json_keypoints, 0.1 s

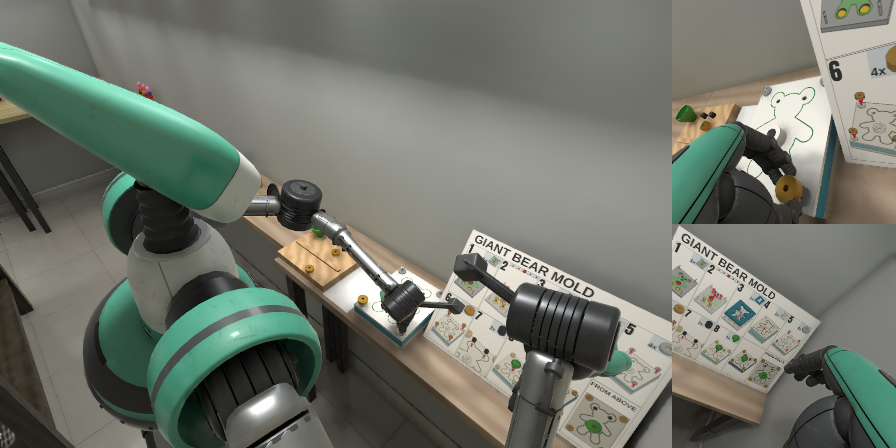R 338 -400 369, 0 0 -100, 100 0 0, 96, tips 15 -12 123, 21 106 124, 4 106 125, -13 107 122, -28 104 102. L 415 -78 83, 0 0 -100, -64 -77 0, 20, tips 14 -31 124, 23 -66 125, 6 -66 125, -10 -43 56, -22 -42 51. Base. Camera -12 -479 810, 42 68 -60, 83 -55 -3
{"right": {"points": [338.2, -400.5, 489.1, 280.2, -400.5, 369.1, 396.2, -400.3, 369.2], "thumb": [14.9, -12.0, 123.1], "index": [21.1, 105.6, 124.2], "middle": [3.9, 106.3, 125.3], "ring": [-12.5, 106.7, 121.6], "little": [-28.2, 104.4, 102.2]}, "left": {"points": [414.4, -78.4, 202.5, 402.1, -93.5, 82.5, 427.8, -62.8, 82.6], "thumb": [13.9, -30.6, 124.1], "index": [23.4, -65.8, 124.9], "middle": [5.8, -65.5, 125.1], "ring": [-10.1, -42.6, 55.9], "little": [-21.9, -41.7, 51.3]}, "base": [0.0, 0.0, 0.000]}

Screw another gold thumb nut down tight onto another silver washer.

{"right": {"points": [338.1, -400.5, 489.1, 280.2, -400.5, 369.1, 396.2, -400.4, 369.2]}, "left": {"points": [414.0, -78.7, 202.0, 406.4, -88.2, 81.9, 422.7, -68.8, 82.0], "thumb": [14.5, -41.6, 121.1], "index": [22.5, -60.4, 123.5], "middle": [5.7, -59.8, 123.0], "ring": [-10.6, -43.1, 55.3], "little": [-21.3, -40.9, 52.1]}}
